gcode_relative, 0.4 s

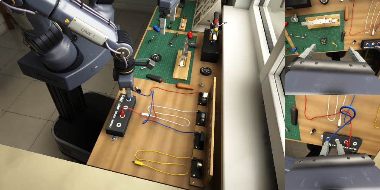R 399 -187 878, 3 11 -99, 41 -91 -9, 24. L 430 117 1008, 0 0 -100, 0 -100 0, 110. Base. Camera 686 -703 1486, -28 62 -73, 91 41 0

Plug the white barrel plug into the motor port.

T1 G91 G1 X32.5 Y-1.7 Z-24.4 A-7.5 B14.9 C-4.2 S23.7
